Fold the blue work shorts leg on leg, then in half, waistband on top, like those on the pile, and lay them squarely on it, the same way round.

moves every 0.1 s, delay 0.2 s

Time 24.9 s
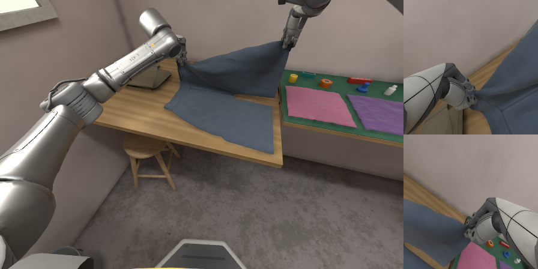C548 R576549403506598520527479594000t517541634i526554636m506554636r489551632e622529306 L478576432507597525473526407000t517461635i526444636m507443637r489448632e414565331 E503548

R499504493t506545474 L498501497502500499500t507453473
R499506491502500499500t506545474 L496502496502500499500t507453473
R499507490502500499500t506545474 L495503496502500499500t507453473
R499509489502500500500t506545474 L496504496503500499500t507453473
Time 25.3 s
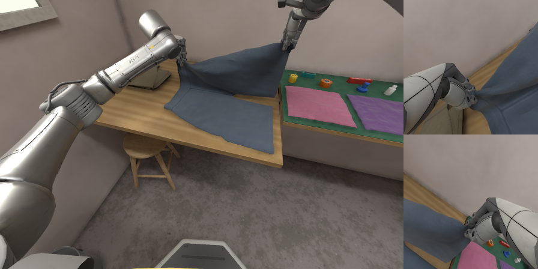C548 R576551401506597521527478594000t517541634i526554636m506554636r489551632e624530304 L477577431508596527473528408000t517460635i526444636m507443637r489448632e412567331 E503548

R499510488502500500500t506545474 L496505495503500499500t507453473
R498511487502500499500t506545474 L497505494503500499500t507453473
R497512486502500499500t506545474 L497505494503500499500t507453473
R496513485502500499500t506545474 L496506494504500499500t507453473
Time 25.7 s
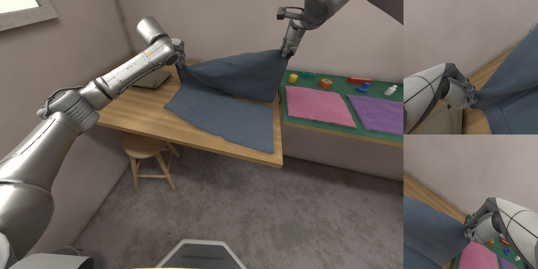C548 R576555398507597524527475593000t517541634i526554636m506554636r489551632e626532302 L476579430509595530473531409000t517460635i526444636m507443637r489448632e410570329 E503548

R496514484503500499500t506545474 L496507493504500499500t507453473
R496515483503500499500t506545474 L497508492504500499500t507453473
R496516482503500499500t506545474 L497508492504500499500t507453473e493511494
R495517482503499499500t506545474 L496509492504500499500t507453473e492511493
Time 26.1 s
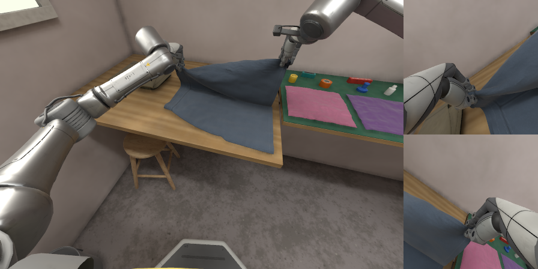C548 R575561392508596528527471592000t517541634i526554636m506554636r489551632e630534299 L475582428510593535474537411000t517460635i526444636m507443637r489448632e407575327 E503548

R494517482503499499500t506545474 L496508491505500499500t507453473
R495518481503500499500t506545474 L496509490505500498500t507453473
R495518480503500499500t506545474 L497509490505500498500t507453473
R494519479503500499500t506545474 L497509490505500499500t507453473
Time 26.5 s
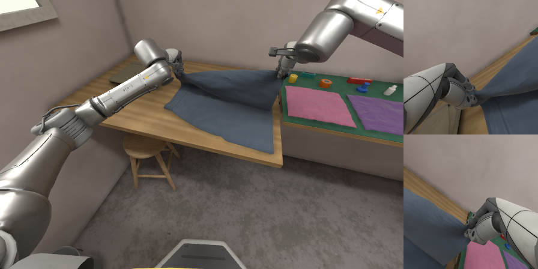C548 R573570384510594533526465590000t517541634i526554636m506554636r489551632e634537295 L474586424512590542475544414000t517460635i526444636m507443637r489448632e402582322 E503548

R494519479503500499500t506545474 L496509489505500499500t507453473
R494520480503500499500t506545474 L496509489504500499500t507453473
R494519480503500499500t506545474 L496509489504500499500t507453473
R495520480502500499500t506545474 L497509490504500499500t507453473
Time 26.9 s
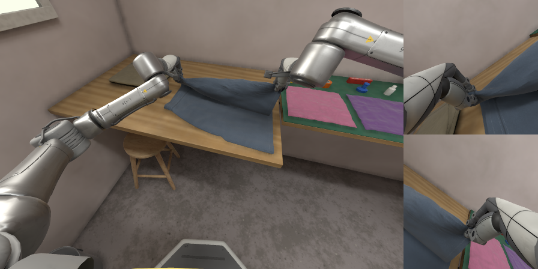C548 R571577377511592538526461588000t517541634i526554636m506554636r489551632e636540293 L473590421513587548476549417000t517460635i526444636m507443637r489448632e399587319 E503548

R495520481502500499500t506545474 L497510489503500498500t507453473
R494520481502500499500t506545474 L497509489503500499500t507453473
R494519482503500499500t506545474 L497509489503500499500t507453473
R494518482503500499500t506545474 L497508489503500499500t507453473
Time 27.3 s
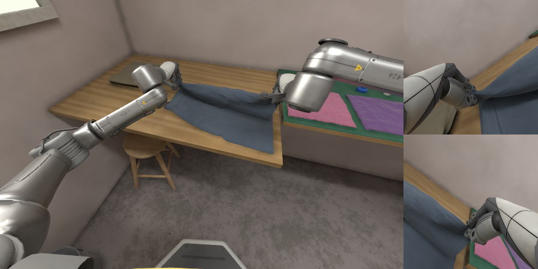C548 R568587369512590542525457587000t517541634i526554636m506554636r489551632e637545292 L472594416515584552477554419000t517460635i526444636m507443637r489448632e397595313 E503548

R494517482502500499500t506545474 L497509489503500499500t507453473
R494516482502500499500t506545474 L497507489503500499500t507453473e496511490
R495515482502500499500t506545474 L497507489503500499500t507454473e496510490
R495513483502500499500t506545474 L497507490503500499500t507454473e497510490
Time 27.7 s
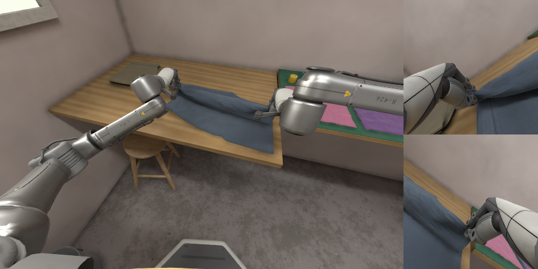C548 R566594362513589545525454585000t517541634i526554636m506554636r489551632e637549293 L471598413516582555477558422000t517460635i526444636m507443637r489448632e395600309 E503548

R495512484t506545474 L498506490503500500500t507454473
R494511484501500499500t506545474 L498506490502500500500t507454473
R495509485502500499500t506545474 L498505490t507454474
R495507485t506545474 L497504490t507454474
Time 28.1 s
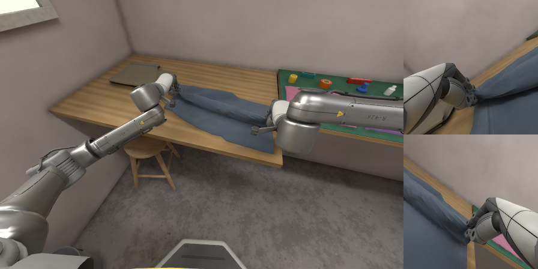C548 R564600355514587547524451584000t517541634i526554636m506554636r489551632e636554294 L470601408517579559478561424000t517460635i526444636m507443637r489448632e393605304 E503548

R496506486t506545474 L497503491t507454473
R496505488t506545474 L498503492t507454473
R497504489t506545474 L499502493t507454474
Rt506545474 L499500496t507454474
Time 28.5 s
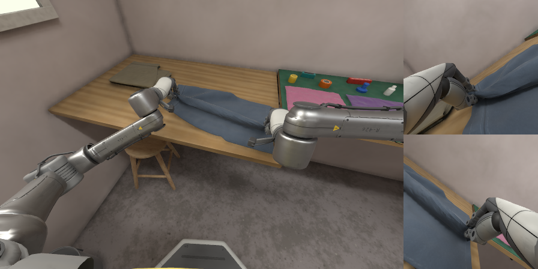C548 R562603350514586549524450583000t517541634i526554636m506554636r489551632e635557295 L469603405517579559478561424000t517460635i526444636m507443637r489448632e392607302 E503548

R499500497t506545474 Lt507454474
Rt506545474 L499499499t507454473
Rt506545474 Lt507454473
Rt506545474 Lt507454474
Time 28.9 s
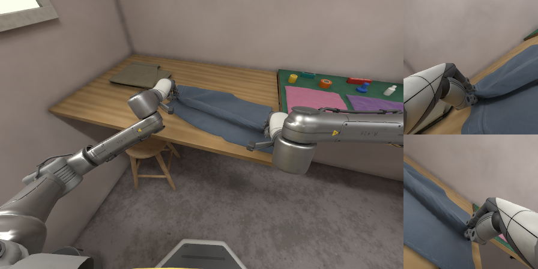C548 R562604348514586548524450583000t517541634i526554636m506554636r489551632e634558296 L469603404517579559478561424000t517460635i526444636m507443637r489448632e391608300 E503548

Rt506545474 Lt507454474
R500499498497500501500t505538480i494478489m500490494r500505501 L499499499497500500500t505460480i493523489m498513493r500496501
R499499497493500502500t499510495i499505500m501512500r499522503 L499499499492500502500t499490496i499497500m499490500r499478503
R499498497491500503500t495473501i502536502m500537501r499541502 L499498498489500503500t495527501i502466502m500466501r499459501
R500498497492500502500t493459500i502544499m499539500r500539499 L499498497490500503500t493540499i501458499m500463499r500460498
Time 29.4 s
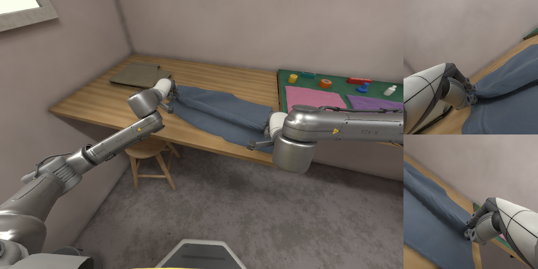C548 R561604348513588546524452585000t517541634i525555636m507555636r489554632e635558295 L469604404517581556478559422000t517460635i526444636m506442637r489445633e391607301 E503548

R499498497494500502500t493458500i499536498m499528499 L500498496492500503500t493541498i498469498m500473498r501477497
R499499497495500502500t497480498i498516497m500515498r501512497 L500498496493500502500t497519498i497484497m500485497r501488498
R499499497495500502500t499495499i498504499m500507499 L499499496493500502500t499508499m500493499r500495499
R499499496495500501500 L499499496494500502500t499505499
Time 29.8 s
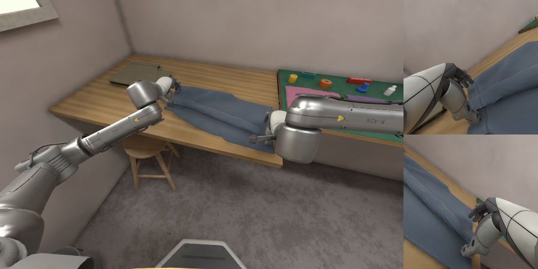C548 R561604346510593535526464589083t510501634i525601636m507598636r489598632e635555295 L469604402513589544475546415079t511497634i525402636m507402636r489401632e390598306 E503548

R498498496495500501500 L499498496494500502500
R499499497496500501500 L499498497495500502500
R499499497496500501500 L499498497495500502500
R499499496496500501500 L499498496495500501500t500499501
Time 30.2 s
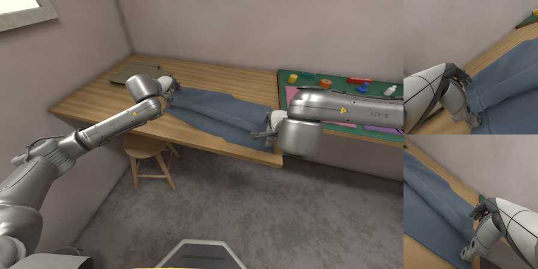C548 R561604345508595529526470592084t510501634i525602635m507601635r489601631e635554295 L468603401510592537474538411086t510501633i525399635m507399636r489399631e389595308 E503548

R499498496496500501500 L499497496495500501500t500498501
R499499496496500501500 L499498496495500501500
R499499496496500501500 L499498496495500502500
R499498497496500502500 L499498497495500502500t500499500
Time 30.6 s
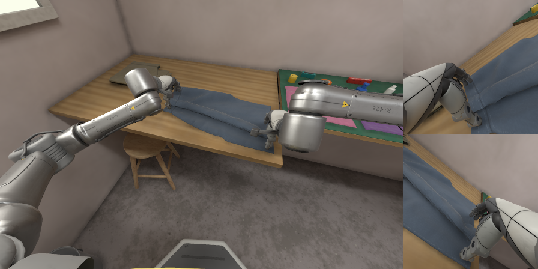C548 R560604344507597523527476593084t510501634i525602635m507601635r489601631e636553295 L468603399509595529474530408085t510500634i525399635m507399636r489399631e389591310 E503548

R499498497496500502500 L499497497495500501500
R499498496497500501500 L499498496496500501500
R499498496497500501500 L499498496496500501500e500491505
R499498496496500501500 L499497496496500501500
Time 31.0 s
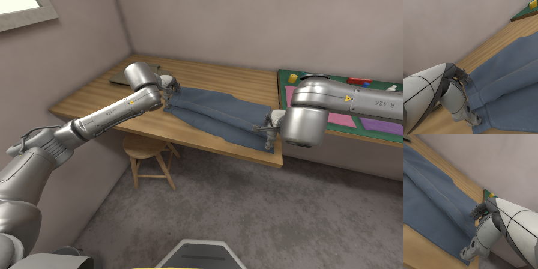C548 R560604342505598517527482594084t510501634i525602635m507601635r489601631e636552294 L467603398506597522473523407084t510499634i525399635m507399636r489399631e389588312 E503548

R499498496496500501500 L499497496495500501500
R499498496497500501500 L499497496495500502500
R499498496498500501500 L499497497
R499499496498500500500 L499498496498500501500
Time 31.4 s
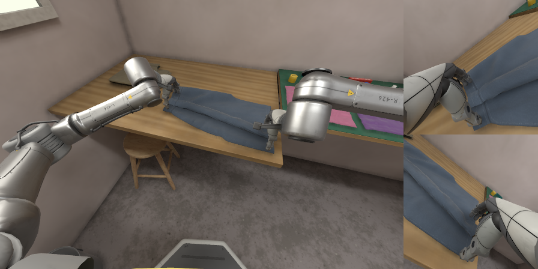C548 R559603341503599512528487595084t510501634i525602635m507601635r489601631e636551294 L467602396505599516473516405084t510499634i525399635m507399636r489399631e389584314 E503548

R499499496 L498499496
R498499496 L498499496
R498499496 L499499496
R499500496 L499499496
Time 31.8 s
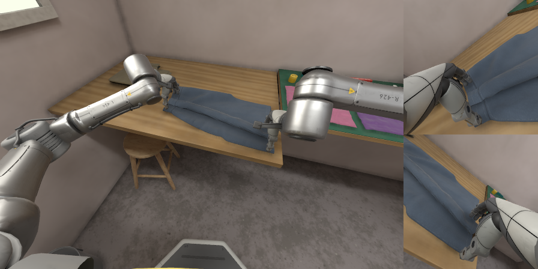C548 R559603339503599510528489595084t510501634i525602635m507601635r489601631e636551294 L466602395504599514472514405084t510499634i525399635m507399636r489399631e389583314 E503548

R499500496 L499500496
R499499496 L499500496
R499499496 L499499496
hold
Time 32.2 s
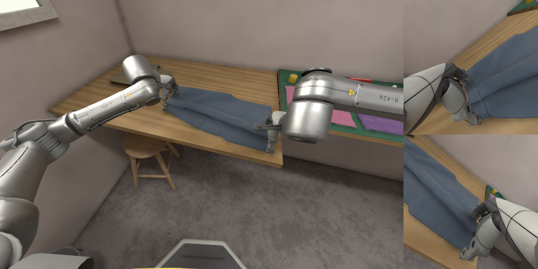C548 R559603338503599510528489595084t510501634i525602635m507601635r489601631e636551294 L466602394504599514472514405084t510499634i525399635m507399636r489399631e388584313 E503548

L500499499
hold
hold
hold
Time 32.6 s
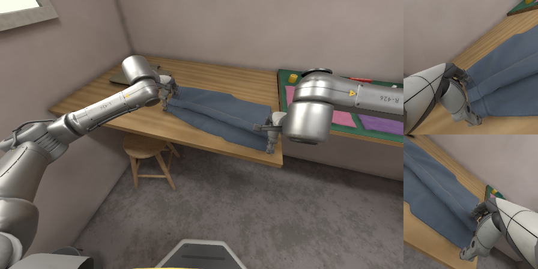C548 R559603338503599510528489595084t510501634i525602635m507601635r489601631e636551294 L466602393504599514472514405084t510499634i525399635m507399636r489399631e388584313 E503548

hold
hold
L501499499
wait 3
R499497502499500501500 L501498500499500500500
R497494506498500501500 L504497500498500501500
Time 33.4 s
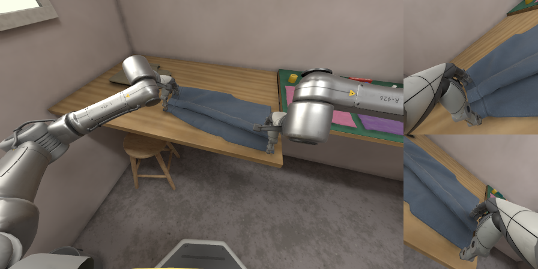C548 R559603338503599510528489595084t510501634i525602635m507601635r489601631e636551294 L466602393504599514472514405084t510499634i525399635m507399636r489399631e388584313 E503548

R496492509498500501500 L506496501497500501500
R496491511497500501500 L507496501496500501500
R495492514496500501500 L508495501495500501500
R493494516496500501500 L510496500495500501500
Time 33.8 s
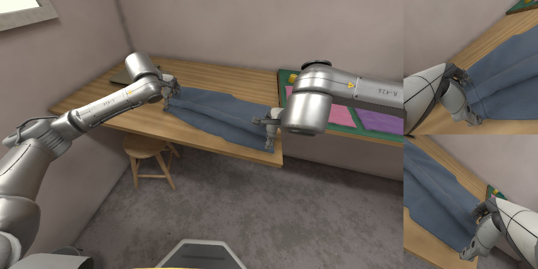C548 R557601340502600507528492596084t510501634i525602635m507601635r489601631e635550295 L468601394503599510472511405084t510499634i525399635m507399636r489399631e390582315 E503548

R491496520496500501500 L512496501495500502500
R489497523496500501500 L512497500494500502500
R488498524496500501500 L513498499494500502500
R488499523497500502500 L513500497495500501500
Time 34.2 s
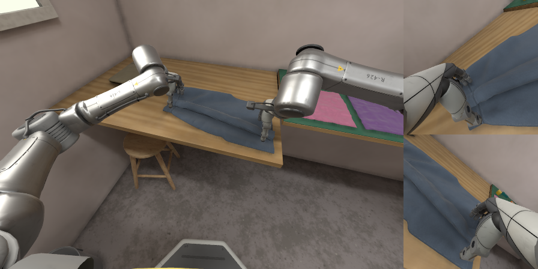C548 R553599349500600500528500596084t510501634i525602635m507601635r489601631e630550301 L473600394500600501472501404084t510499634i525399635m507399636r489399631e396579321 E503548

R489499519497500502500 L512501497496500501500
R490499515497500501500 L512501496496500501500
R492502509497500501500 L511502496497500501500
R494505504497500501500 L510502497497500501500
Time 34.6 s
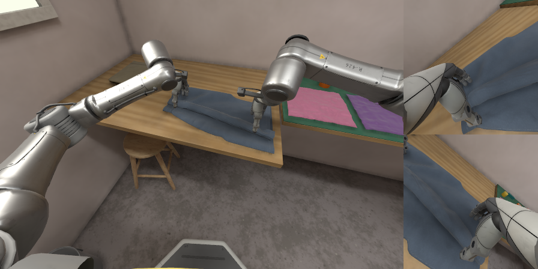C548 R549599358499600494528506596084t510501634i525602635m507601635r489601631e625551306 L478601393498600494472494404084t510499634i525399635m507399636r489399631e402577324 E503548

R497508501498500501500 L508502497
R498509500499500501500 L506501497498500501500
R498506497 L503501495
R497502494500500500500 L500500494
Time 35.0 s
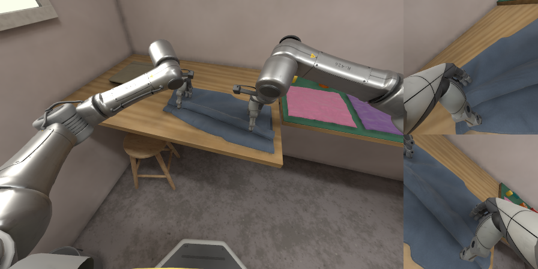C548 R547602359497599490528510596084t510501634i525602635m507601635r489601631e623553308 L482602392497599490472490404084t510499634i525399635m507399636r489399631e405577326 E503548

R497500491499500500500 L497500493
R497500490 L497500492
R497500490 L497500490499500500500
R496500489e499504501 L496500489
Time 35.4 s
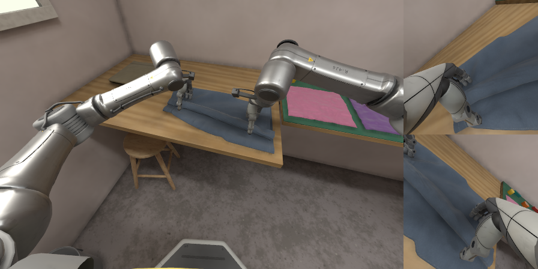C548 R546603357497599489528511595084t510501634i525602635m507601635r489601631e623554308 L482602390497599490472490404084t510499634i525399635m507399636r489399631e405577325 E503548

R495499487499500500500e497506502 L496500489499500500500
R495499486 L495500488499500500500
R495499485499500500500 L495499487
R494499484498500501500 L495498486499500500500
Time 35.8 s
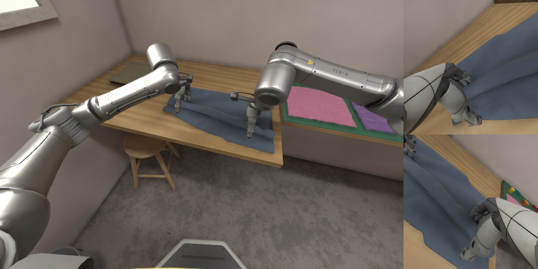C548 R544603351497599489528512595084t510501634i525602635m507601635r489601631e623554308 L480602385497599489472488405084t510499634i525399635m507399636r489399631e402578323 E503548

R493499483 L495499485
R494499482 L494499485498500501500
R493499482499500500500 L493499485e492497496
R493499482498500500500 L494499484
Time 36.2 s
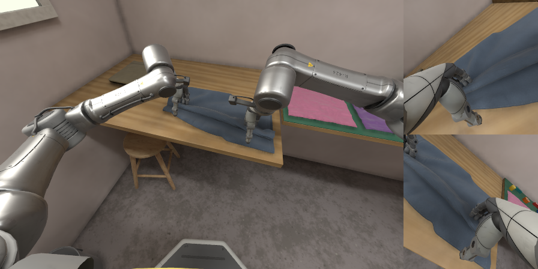C548 R542603345496599487528514595084t510501634i525602635m507601635r489601631e622555308 L478602380497599488472487405084t510499634i525399635m507399636r489398631e399579322 E503548

R493499481498500500500e495495504 L494499483499500500500
R493499480498500500500e497489504 L493499483498500500500
R492499481e496490505 L493499484
R492499481498500501500e496488505 L493499484498500501500
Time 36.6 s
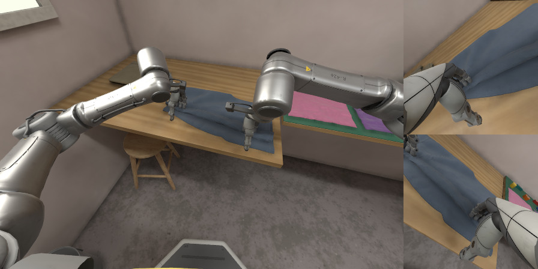C548 R539603337496599485528516595084t510501634i525602635m507602635r489601631e620553310 L475602372496599486472485405084t510499634i525399635m507399636r489399631e394579319 E503548

R493499482e495487504 L494499483
R494498483498500500500e494491505 L494498483
R493497482e494496505 L493497483499500500500e496499496
R493497482498499500500e494492504 L493496482e493500495
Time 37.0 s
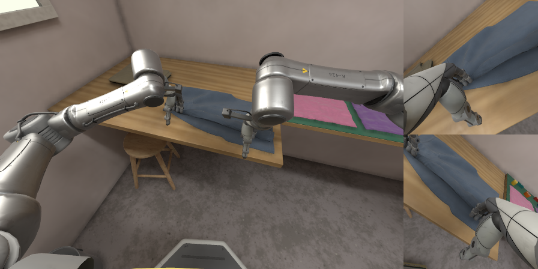C548 R536603329495598483528518594084t510501634i525602635m507602635r489601631e618548312 L472603365495599484473484405084t510499634i525399635m507399636r489399631e391580317 E503548

R494496483e494486504 L494495483e491499495
R494493486499500501500e495486503 L495493486
R496492489 L496492490
R498490494499500500500 L498490492
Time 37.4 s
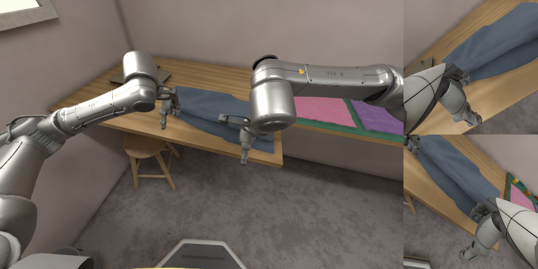C548 R533601323494598481527519594084t510501634i525602635m507602635r489601631e615543314 L470601359495599484473483405084t510499634i525399635m507399636r489399631e387579314 E503548

R499488497 L499489494
R500487498 L500488496
R500487498 L500487497e499489503
R500487498e501486498 L500488497e498484503
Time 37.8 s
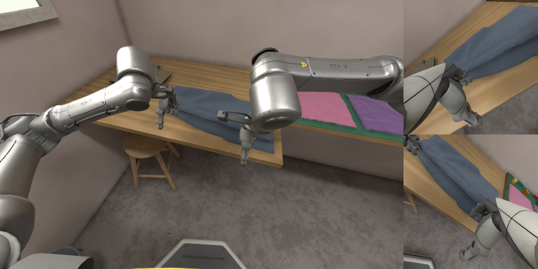C548 R533597321494598481527520594084t510501634i525602635m507602635r489601631e614541314 L469597357495599483472483405084t510499634i525399635m507399636r489399631e386577314 E503548

R500488498e501482497 L499490498e497484502
R500489499e501484497 L500490498e497486502
Re501492498 L500494499
hold
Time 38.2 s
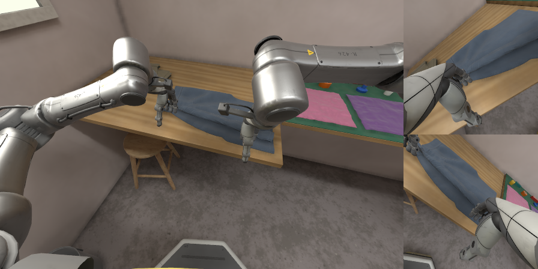C548 R533593321495598481527520594084t510501634i525602635m507602635r489601631e614535314 L469593356495598483473483405084t510499634i525399635m507399636r489399631e385571315 E503548

hold
R500499499
hold
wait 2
R501500499
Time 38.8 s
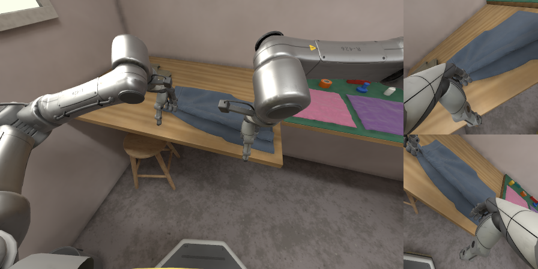C548 R533592321494598480527520594084t510501634i525602635m507602635r489601631e614533313 L469592356495598483473483405084t510499634i525399635m507399636r489399631e384569315 E503548

hold
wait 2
R503499502 L504499500
R506499505 L509499502
R509500508501500500500 L514499504501500500500
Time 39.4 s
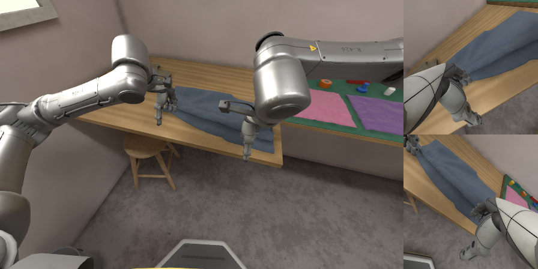C548 R533592321494598480527520594084t510501634i525602635m507602635r489601631e615533313 L469592356495598483473483405084t510499634i525399635m507399636r489399631e384569315 E503548

R510500510 L517499505
R511500512501500500500 L520500505501500500500
R513501514502500500500 L522501507
R514502516502500499500 L524501508502500499500
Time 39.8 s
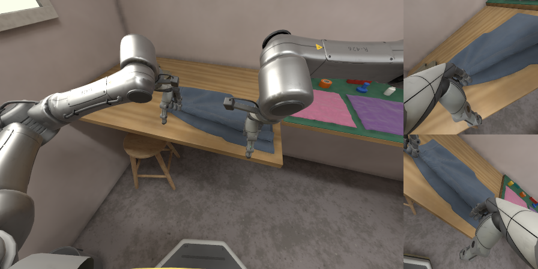C548 R537592325495598481527520594084t510501634i525602635m507602635r489601631e619533309 L475592358495599484472483405084t510499634i525399635m507399636r489399631e391570320 E503548

R515502517502500499500 L526501509
R515502518502500499500 L526502510
R517502519502500500500 L527502511501500500500
R517503522502500500500 L529503513
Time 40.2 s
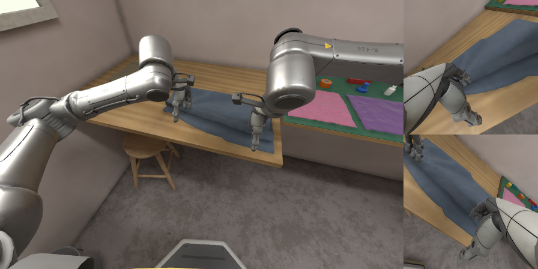C548 R542593331495598483527518595084t510501634i525602635m507602635r489601631e623534306 L484593362496599485472485405084t510499634i525399635m507399636r489399631e398571324 E503548

R518505523 L531504515
R518507524502500500500 L531505517
R517507522 L529506516
R513508515 L524507511
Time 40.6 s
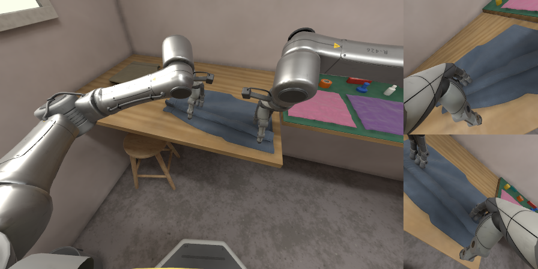C548 R550595342496599485527516595084t510501634i525602635m507602635r489601631e629536301 L498595369495599486473485405084t510499634i525399635m507399636r489399631e413571330 E503548

R508509508 L517509506
R503511502501500499500 L510511501
R501513499 L505513498
R500514498 L502514497501500499500
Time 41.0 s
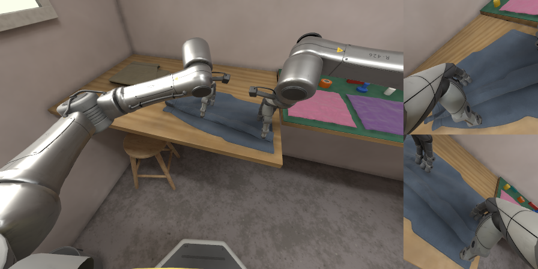C548 R555598348496599486527515595084t510501634i525602635m507602635r489601631e631538299 L507598373495599486472485405084t510499634i525399635m507399636r489399631e420572332 E503548

R500512497 L501513497
R499507496 L499508496
R498502494 L498503495500500500500
R497499493 L497500494
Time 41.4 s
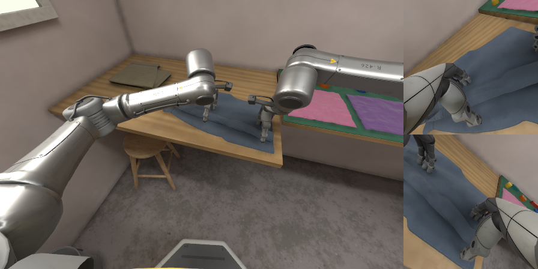C548 R556605347496599486527514595084t510501634i525602635m507602635r489601631e631541299 L509604372496599486472486405084t510499634i525399635m507399636r489399631e421576331 E503548

R497499493 L497499492
R496499492499500501500 L496499491499500500500
R496499491 L496500491
R496499490 L496500490
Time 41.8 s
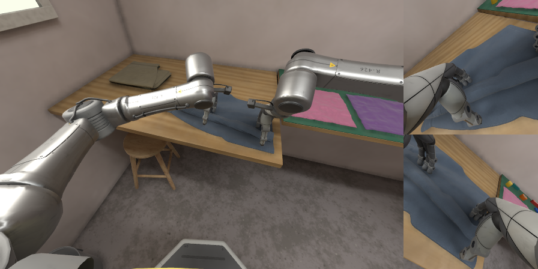C548 R555605345496599486527514595084t510501634i525602635m507602635r489601631e631541299 L508605370496599486472486405084t510499634i525399635m507399636r489399631e420577331 E503548

R496499489499500500500 L496499488499500501500
R495499487 L495498488
R495499487499500500500 L495498487499500500500e494498499
R495499486499500500500 L495499486
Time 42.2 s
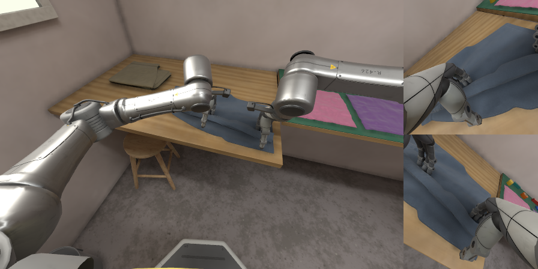C548 R553605341495599485527516595084t510501634i525602635m507602635r489601631e631541299 L506605365495599485473484405084t510499634i525399635m507399636r489399631e418578330 E503548

R494499486499500500500 L494499485499500500500
R494499485498500500500 L494499484
R494499484 L494499484
R494499484 L494499484499500501500e491495499
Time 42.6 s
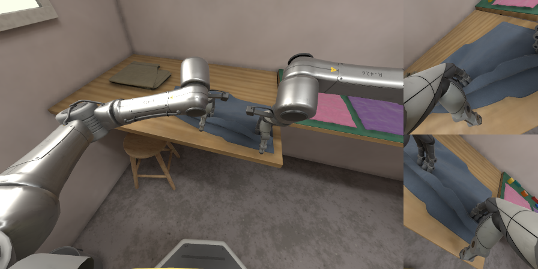C548 R551605335495599484527517595085t510501634i525602635m507602635r489601631e631541299 L504605360496599484473483405084t510499634i525399635m507399636r489399631e415578329 E503548

R494499484499500500500i500499500 L494499483e489486501
R494499484498500501500 L494499483499500500500e490488500
R494499484 L494498483498500500500
R494498485498500500500 L493498484
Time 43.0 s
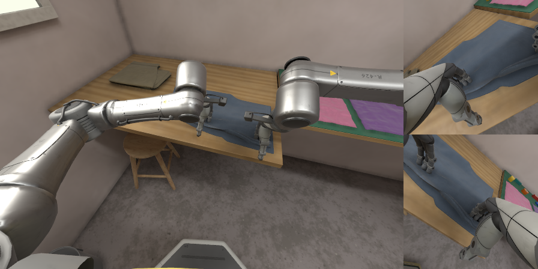C548 R549605330495598483527518595085t510501634i525602635m507602635r489601631e630541300 L502605354495599484473483405084t510499634i525399635m507399636r489399631e412575329 E503548

R494498485498500500500m500499500 L493499484e493492499
R494497485498500500500 L494498483499500500500e489485500
R494496485498500501500 L494496483e492486500
R494495487498500501500 L494495485498500501500
